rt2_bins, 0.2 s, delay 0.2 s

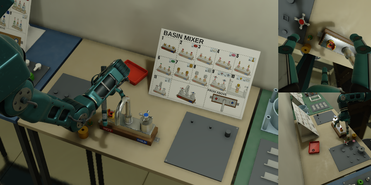R 531 72 120, 0 0 -100, 9 -100 0, 148, tips 0 -84 152, 72 42 153, -73 42 152. Base. Camera -328 -642 1383, 58 37 -73, 54 -84 0

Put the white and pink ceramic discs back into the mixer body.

0 123 139 126 128 128 120 45 128 129 128 125 127 128 131 126 128 128 128 128
